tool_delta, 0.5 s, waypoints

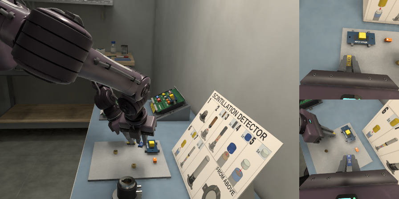R -10 403 754, 14 86 49, 96 0 -27, 13. L -55 491 919, 51 86 5, 10 0 -99, 13. Base. Camera 1321, 1 32 95, 100 -4 0

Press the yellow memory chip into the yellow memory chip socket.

R500500500500500500487 L551496427476499541487 B500500500
